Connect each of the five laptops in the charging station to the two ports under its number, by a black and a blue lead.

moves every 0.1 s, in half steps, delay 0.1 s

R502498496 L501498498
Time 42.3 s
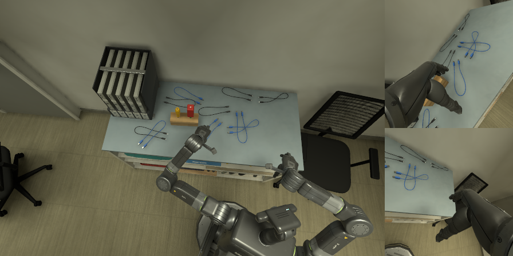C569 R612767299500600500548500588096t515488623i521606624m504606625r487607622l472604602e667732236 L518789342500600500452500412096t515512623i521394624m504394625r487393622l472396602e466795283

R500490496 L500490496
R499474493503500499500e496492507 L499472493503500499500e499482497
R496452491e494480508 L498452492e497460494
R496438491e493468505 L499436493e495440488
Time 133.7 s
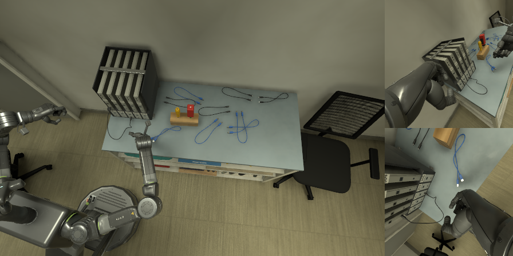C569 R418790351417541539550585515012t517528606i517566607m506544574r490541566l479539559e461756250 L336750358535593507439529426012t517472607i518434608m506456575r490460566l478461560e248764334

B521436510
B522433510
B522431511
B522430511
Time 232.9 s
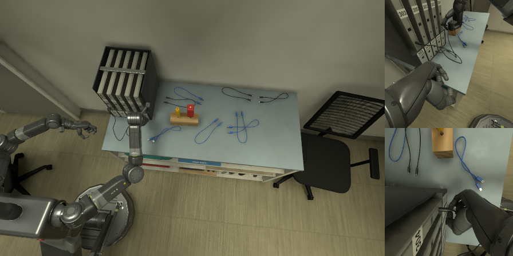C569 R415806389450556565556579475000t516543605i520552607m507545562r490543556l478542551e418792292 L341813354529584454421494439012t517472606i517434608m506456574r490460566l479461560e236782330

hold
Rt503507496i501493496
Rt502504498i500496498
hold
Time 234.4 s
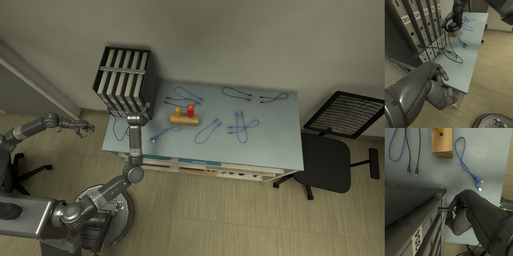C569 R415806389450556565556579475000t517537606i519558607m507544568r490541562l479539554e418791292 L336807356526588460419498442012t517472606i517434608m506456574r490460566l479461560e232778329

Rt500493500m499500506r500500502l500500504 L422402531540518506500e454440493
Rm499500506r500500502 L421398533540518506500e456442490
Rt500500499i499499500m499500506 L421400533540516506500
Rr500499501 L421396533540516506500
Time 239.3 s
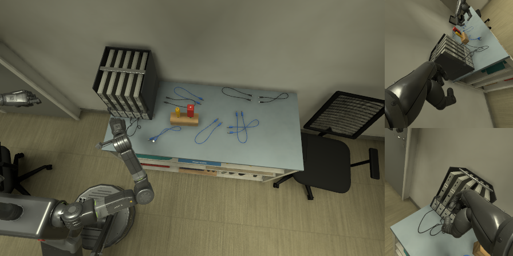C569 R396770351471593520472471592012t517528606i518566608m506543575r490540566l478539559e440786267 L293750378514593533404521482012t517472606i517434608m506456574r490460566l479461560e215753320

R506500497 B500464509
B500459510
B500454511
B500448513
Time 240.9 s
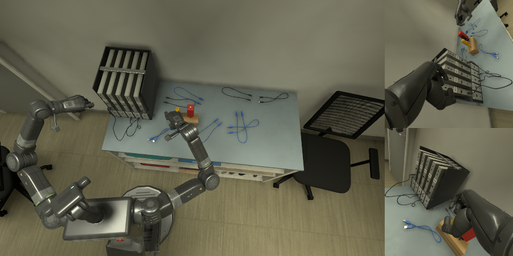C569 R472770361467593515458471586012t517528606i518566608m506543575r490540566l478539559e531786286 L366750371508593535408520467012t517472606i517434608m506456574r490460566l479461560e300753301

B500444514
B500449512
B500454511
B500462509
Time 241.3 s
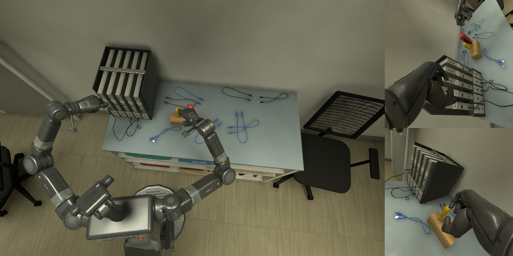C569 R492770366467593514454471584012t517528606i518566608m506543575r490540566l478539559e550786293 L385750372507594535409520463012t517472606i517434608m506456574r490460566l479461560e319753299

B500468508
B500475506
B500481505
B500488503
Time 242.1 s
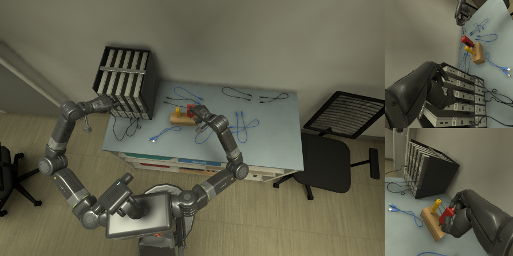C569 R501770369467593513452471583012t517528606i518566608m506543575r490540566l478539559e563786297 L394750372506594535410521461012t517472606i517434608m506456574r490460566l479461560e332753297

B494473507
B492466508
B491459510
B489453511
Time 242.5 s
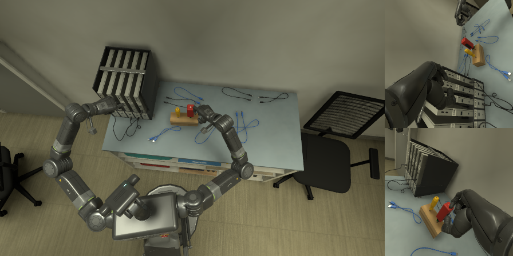C569 R512770369466593512450471582012t517528606i518566608m506543575r490540566l478539559e575786298 L406750369505593535411520459012t517472606i517434608m506456574r490460566l479461560e344753293

B488448513
B486443514
B486439515
B485435516
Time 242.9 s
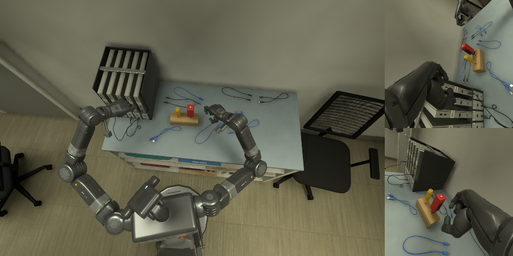C569 R527770369466593511447471580012t517528606i518566608m506543575r490540566l478539559e596786302 L421750366504593535413521456012t517472606i517434608m506456574r490460566l479461560e366753287

B485434517
R498498499 B484431517
B484430518
B484431517
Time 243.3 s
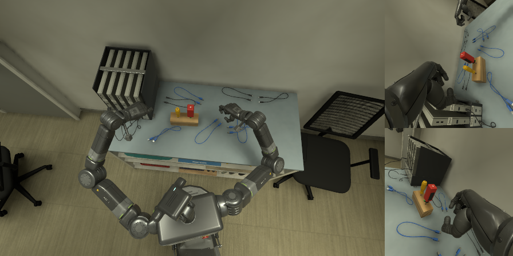C569 R550770371465593509443471577012t517528606i518566608m506543575r490540566l478539559e621786307 L444750363502593535415520451012t517472606i517434608m506456574r490460566l479461560e392753281

B485432517
B485433516
B486437516
B486439515
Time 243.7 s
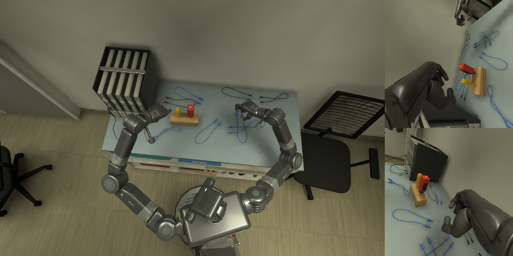C569 R575770375465593507439471574012t517528606i518566608m506543575r490540566l478539559e646786313 L469750361500594535418520447012t517472606i517434608m506456574r490460566l479461560e418753276

B487444514
B488449513
B489454512
B491461510
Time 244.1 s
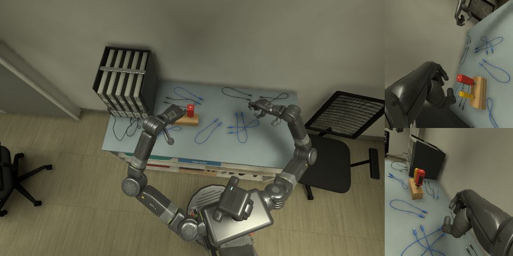C569 R592770377464593506436471572012t517528606i518566608m506543575r490540566l478539559e665786319 L487750359499593536420520444012t517472606i517434608m506456574r490460566l479461560e438753273

B492467508
B494475506
B496482504
B497489503
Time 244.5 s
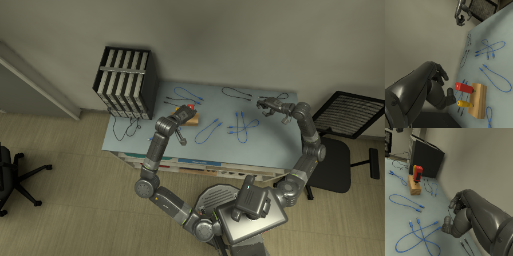C569 R600770379464593506435471570012t517528606i518566608m506543575r490540566l478539559e675786323 L495750359498593535421520442012t517472606i517434608m506456574r490460566l479461560e449753272

hold
hold
hold
hold
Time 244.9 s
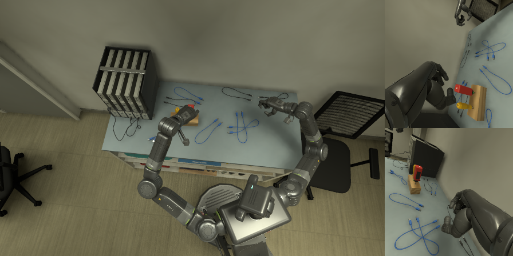C569 R600770379465593505435471570012t517528606i518566608m506543575r490540566l478539559e676786323 L496750359498593535421520442012t517472606i517434608m506456574r490460566l479461560e450753272

hold
hold
hold
hold
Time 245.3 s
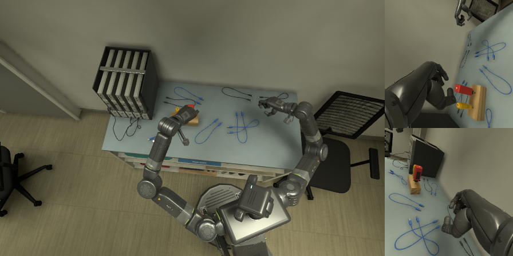C569 R601770379464593505435471570012t517528606i518566608m506543575r490540566l478539559e676786323 L496750359498593535421520442012t517472606i517434608m506456574r490460566l479461560e451753272

R509516514498506499500
R520536531496514495500
R536564556492524494500
R547582573489532492500
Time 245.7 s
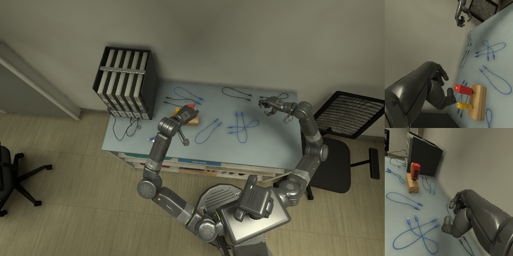C569 R604776385467594506440474576012t517528606i518566608m506543575r490540566l478539559e677787321 L496750359498593535421520442012t517472606i517434608m506456574r490460566l479461560e451753272

R555598584487538491500
R556600587488538489500
R557600589490538488500
R557600589490538490500
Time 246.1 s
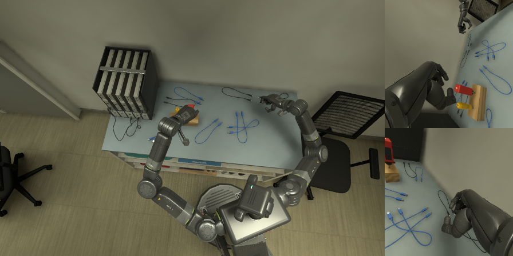C569 R615795402474597504459485590012t517528606i518566608m506543575r490540566l478539559e676790321 L496750359498593535421520442012t517472606i517434608m506456574r490460566l479461560e451753272

R555600588490540490500
R555600588488540489500
R553596587489538487500
R551590584490536490500
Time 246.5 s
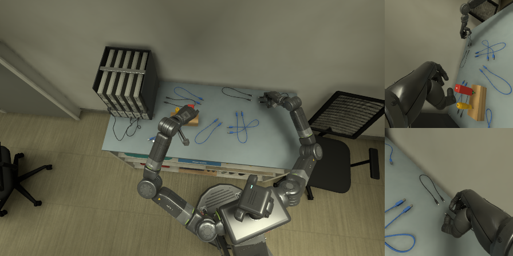C569 R626815419481598501482495598012t517528606i518566608m506543575r490540566l478539559e669794326 L496750359498593535421520442012t517472606i517434608m506456574r490460566l479461560e451753272

R541574567493530492500
R529552547495522493500
R515526524498512495500
R504508509
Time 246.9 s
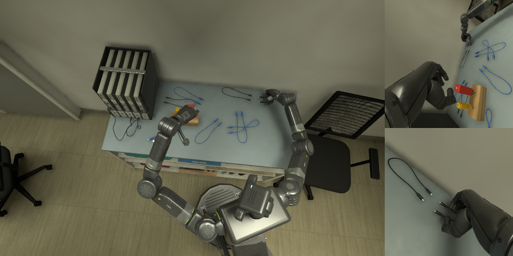C569 R633827429486599499497501600012t517528606i518566608m506543575r490540566l478539559e661796331 L496750359498593535421520442012t517472606i517434608m506456574r490460566l479461560e451753272

hold
hold
hold
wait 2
R498496499
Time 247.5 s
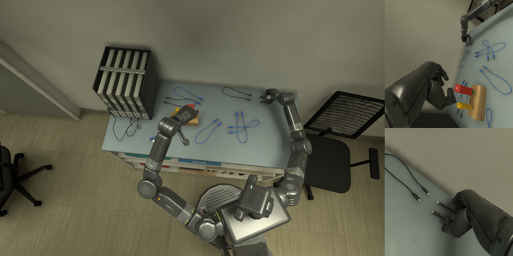C569 R633827429486599500498500600012t517528606i518566608m506543575r490540566l478539559e661796331 L496750359498593535421520442012t517472606i517434608m506456574r490460566l479461560e451753272

hold
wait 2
R492512498500502500500
R483530498500504500500
R478544499500506500500
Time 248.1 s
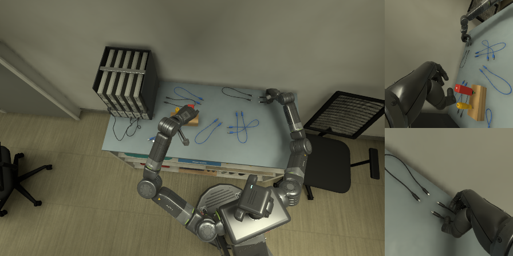C569 R632830430486599500499500600012t517528606i518566608m506543575r490540566l478539559e660797331 L496750359498593535421520442012t517472606i517434608m506456574r490460566l479461560e451753272

R479544500
R483538498
R488532496500502500500
R492522498
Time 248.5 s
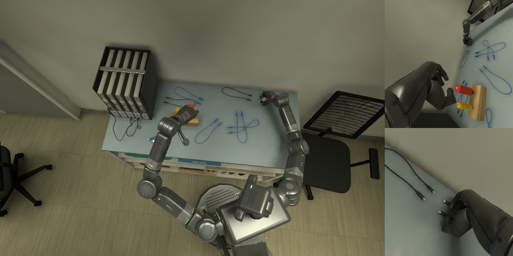C569 R629838430486599500501500600012t517528606i518566608m506543575r490540566l478539559e658800331 L496750359498594535421520442012t517472606i517434608m506456574r490460566l479461560e451753272

R495520497
R496510498
R497504496
hold
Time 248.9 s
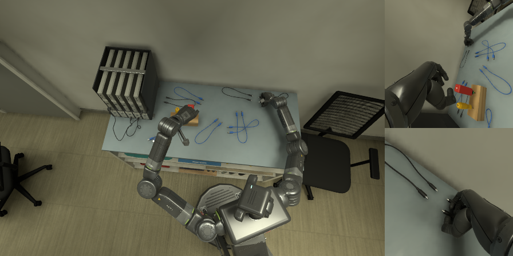C569 R628840430486599500502500600012t517528606i518566608m506543575r490540566l478539559e657801330 L496750359498593536421520442012t517472606i517434608m506456574r490460566l479461560e451753272

hold
Ri499501500
R499504497t500504501i500496501 Lt500505500i500496500
R499506497
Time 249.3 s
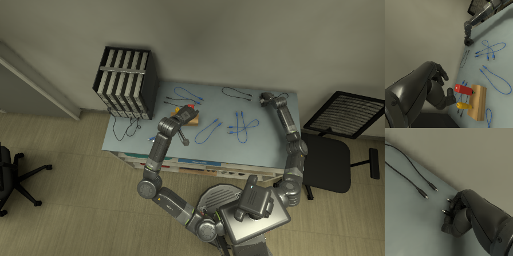C569 R628840430486599501502499600009t517529606i518564608m506543574r490540566l478539559e657801330 L496750359498593535421520442015t517474606i517432608m506456574r490460566l479461560e451753272

R499508497t500504500i500496500
R499510497t500503500i501495500
Ri501495500
R501502498t500502500
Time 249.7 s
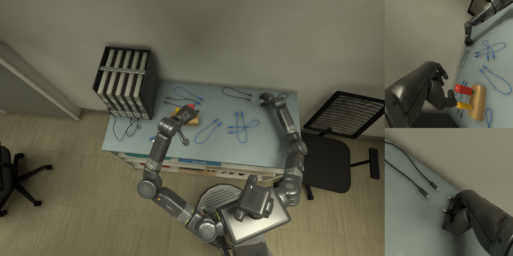C569 R628842430486599500502500600003t518533606i519558608m506543574r490540566l478539559e657802330 L496750359498594535421520442018t517477606i517430608m506456574r490460566l479461560e451753272

Rt500503500i500495500
R501504498t500501500i499500500
Rt500503498i500496498m500500499r500500499
Rt501507496i502492495m501500497r500500497l501500498
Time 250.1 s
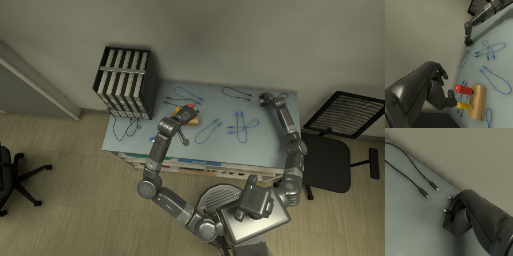C569 R628842430486599500502500600000t517534605i519556607m506543574r490540565l478539559e657802330 L496750359498593536421520442018t517477606i517430608m506456574r490460566l479461560e451753272

Rt501511495i502489494
R500502496m500500497r500500497l501501497
R500494496t501511495i502489495m500500497r500500497
R500482496m500500497l500500498
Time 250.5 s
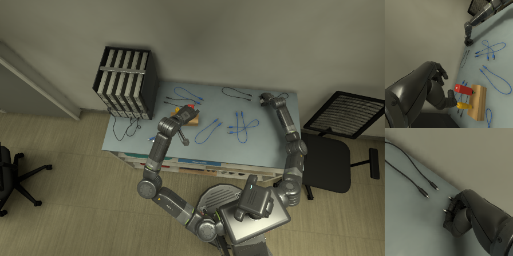C569 R628842430486599500502500600000t517535605i519555607m506543570r490540562l479540556e657802330 L496750359498593535421520442018t517477606i517430608m506456574r490460566l479461560e451753272

R499460497502500501500m500500497r500500497l500500498
R495430502504500505500
R488404505508498511500m500500497r500501497l500501498e510468507
R477384508512498520500
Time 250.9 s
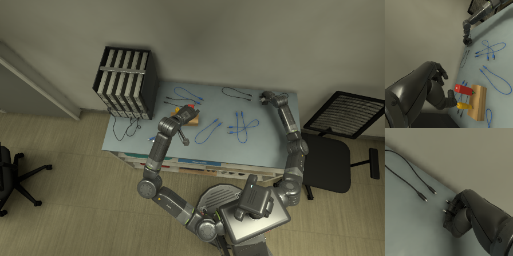C569 R627831431483599502501498600000t517535605i519555607m507543567r490540559l479540554e658799331 L496750359498593535421520442018t517477606i517430608m506456574r490460566l479461560e451753272

R472374510515496526500m500500497r500501498l500501498
R468368513516496529500
R468370513517496527500
R467370514517496527500m500501498r499501499l500501499
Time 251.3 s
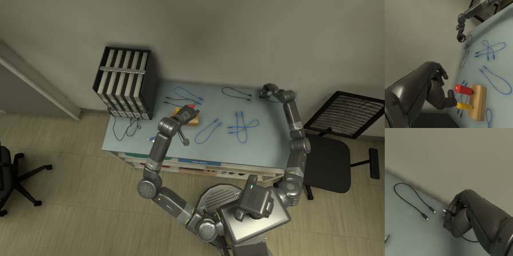C569 R621808434466593511500488599000t517535605i519555607m507543564r490541557l478541552e658793333 L496750359498593535421520442018t517477606i517430608m506456574r490460566l479461560e451753272

R468370513517496527500
R471372512516498529500
R474372511518498530500i502489493m500501500r500501499
R477372508518496530500
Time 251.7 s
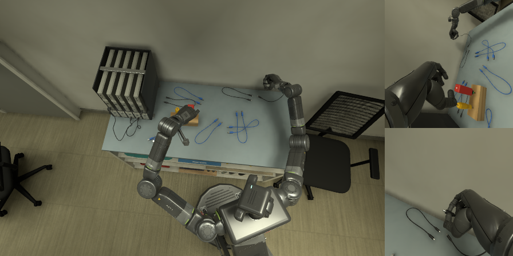C569 R614780437447582522502476597000t517535605i520555608m507545563r490542556l478542551e655787337 L496750359498593535421520442018t517477606i517430608m506456574r490460566l479461560e451753272

R482372504519496528500
R487374502518496530500e488466510
R492376498520498531500
R500378496520498531500t502507497i499493496
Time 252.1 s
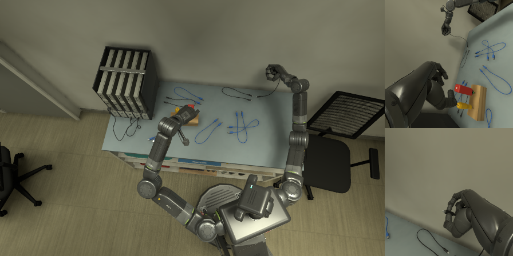C569 R611759438433569528505466594000t517535605i521554607m507545563r490542556l478542551e653781339 L496750359498593535421520442018t517477606i517430608m506456574r490460566l479461560e451753272

R504378493520496531500t502504498i499496497m500500499
R506380492518496530500r500501500
R506386492515498526500
R504396493513498518500t501504498
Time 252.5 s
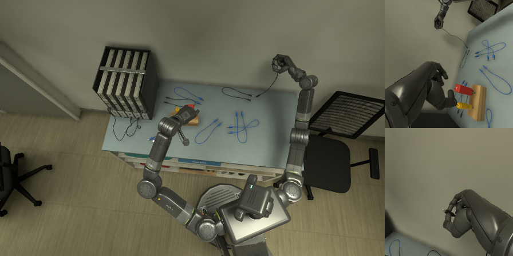C569 R612733438420549534511456589000t518535606i519555607m507545562r490543556l478542551e650774341 L496750359498593535421520442018t517477606i517430608m506456574r490460566l479461560e451753272

R503406495508498511500
R500414496
R498418495501500503500
R498420495
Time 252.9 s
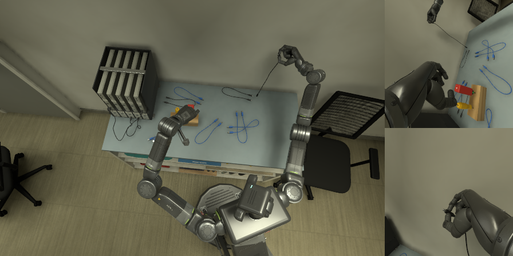C569 R612719437418546534512455588000t518535606i519555607m507545562r490543556l478542551e646762342 L496750359498593535421520442018t517477606i517430608m506456574r490460566l479461560e451753272

R493424492
R485432485
R471450478
R460472469
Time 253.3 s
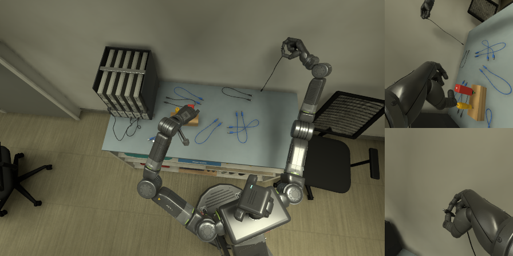C569 R609706435418545535512454588000t518535606i519555607m507545562r490543556l478542551e642751342 L496750359498593535421520442018t517477606i517430608m506456574r490460566l479461560e451753272

R452490463
R449498459t500505498i500494497
R442498455t501506497i501493496m500500501e505538503
R433498448t501508497i501492496
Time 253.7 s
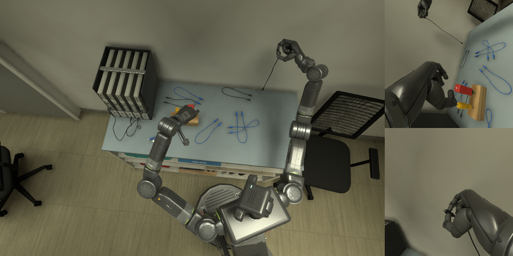C569 R599706428418545535512454588000t518535606i519555607m507545562r490543556l478542551e642758343 L496750359498594535421520442018t517477606i517430608m506456574r490460566l479461560e451753272

R419496439t501509496i502491495
R408496430t501510495i502490494
R398498423t501511494i502489493
R397498422
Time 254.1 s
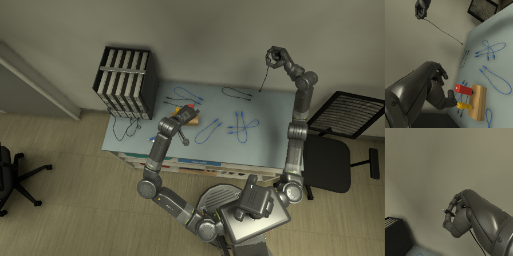C569 R581706415418545535513454588000t518535606i520555607m507545563r490543556l478542551e641764344 L496750359498593535421520442018t517477606i517430608m506456574r490460566l479461560e451753272

R397498422t501512494i502488493
R397496422
R397498422
R398498423e453492507
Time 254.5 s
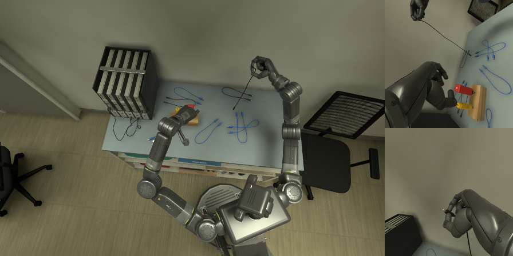C569 R564706402418545535512454588000t518535606i519554608m507545563r490543556l478542551e633765346 L496750359498593535421520442018t517477606i517430608m506456574r490460566l479461560e451753272

R405496427
R413496433t502510496i502490494
R426496443t501511495i502489493
R438498451t501508497i501492495m500500499
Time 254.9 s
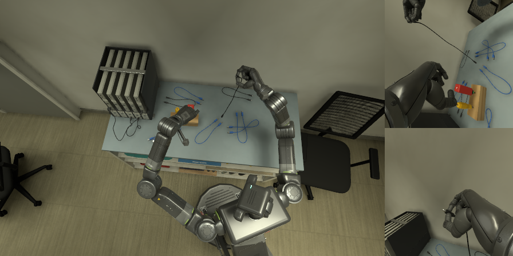C569 R545705389418545535512454588000t518535606i519555608m507545563r490543556l478542551e624763346 L496750359498593535421520442018t517477606i517430608m506456574r490460566l479461560e451753272

R446498457
R453498461
R459496467
R466498470
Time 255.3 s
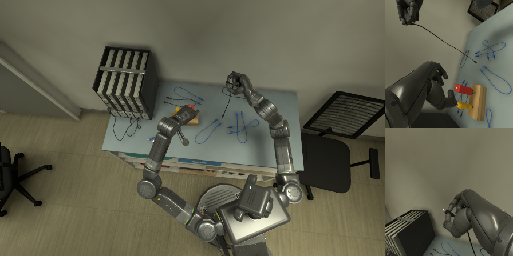C569 R537706382418546535512454588000t518535606i519555608m507545562r490543556l478542551e617762346 L496750359498593535421520442018t517477606i517430608m506456574r490460566l479461560e451753272

R478498482
hold
hold
hold
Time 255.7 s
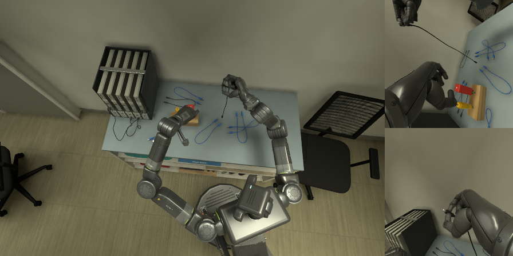C569 R534706380418545535512454588000t518535606i519555608m507545562r490543556l478542551e615761346 L496750359498593535421520442018t517477606i517430608m506456574r490460566l479461560e451753272

R504498497
hold
hold
R504498497 L504498497
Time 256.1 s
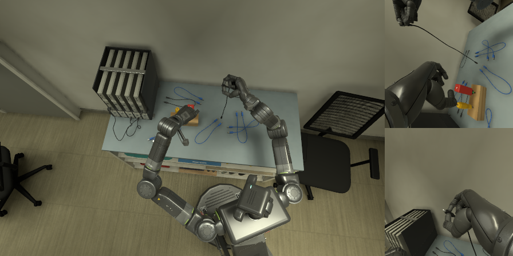C569 R534706380418545535512454588000t518535606i519555608m507545562r490543556l478542551e615761346 L496750359498593535421520442018t517477606i517430608m506456574r490460566l479461560e451753272

R505500498
hold
R504498497
hold
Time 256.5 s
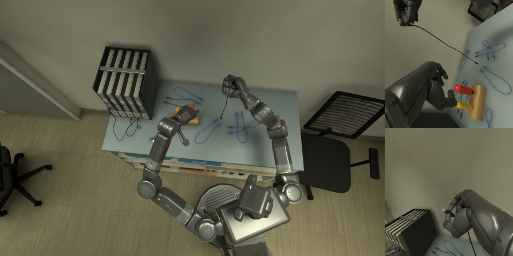C569 R534706380418546535512454588000t518535606i519555608m507545562r490543556l478542551e615761346 L496750359498593535421520442018t517477606i517430608m506456574r490460566l479461560e451753272

hold
hold
hold
hold
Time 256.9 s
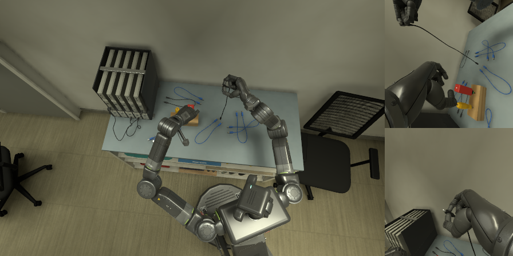C569 R534706380418546535512454588000t518535606i519555608m507545562r490543556l478542551e615761346 L496750359498593535421520442018t517477606i517430608m506456574r490460566l479461560e451753272

L503498499
L505506503501500503500
L509522514504498509500
L515542526508498515500
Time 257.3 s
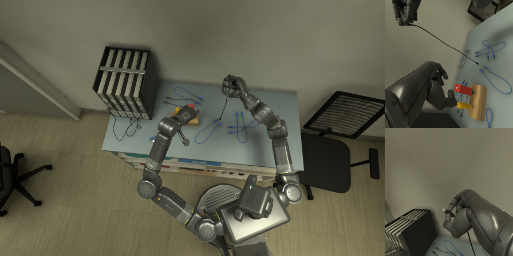C569 R534706380418545535512454588000t518535606i519555608m507545562r490543556l478542551e615761346 L497752360496593536421519442018t517477606i517430608m506456574r490460566l479461560e451754273

L524562540511498522500
L533580549516500529500e514540528
L544594553523502533500e517552532
L557598551529508536500e521558534
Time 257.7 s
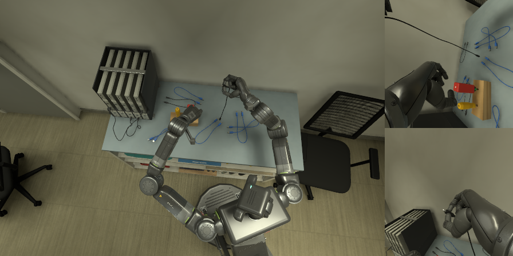C569 R534706380418546535512454588000t518535606i519555608m507545562r490543556l478542551e615761346 L503768371478585547418510444018t517477606i517430608m506456574r490460566l479461560e453760277

L572598543533514536500e521560529
L590592532537520536500e525564529
L603582519539526532500e526566528
L614570504542532527500
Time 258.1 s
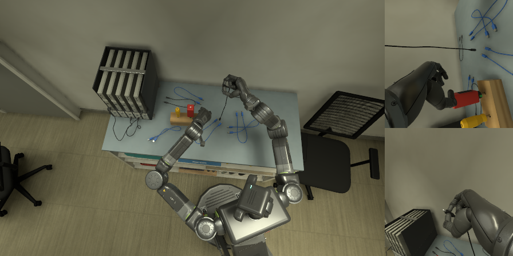C569 R534706380418545535512454588000t518535606i519555608m507545562r490543556l478542551e615761346 L519785378469565569410503457018t517477606i517430608m506456574r490460566l479461560e458771283

L618560491541534522500
L616546478539534516500
L605534470532532512500
L588522467528528508500e520540506
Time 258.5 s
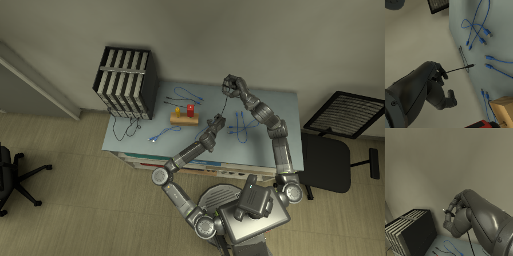C569 R535706380418545535512454588000t518535606i519555608m507545562r490543556l478542551e615761346 L541793374481544588402500478018t517477606i517430608m506456574r490460566l479461560e463783286

L567514472520522506500e513526505
L543506480512514502500e508514502
L519504490
hold
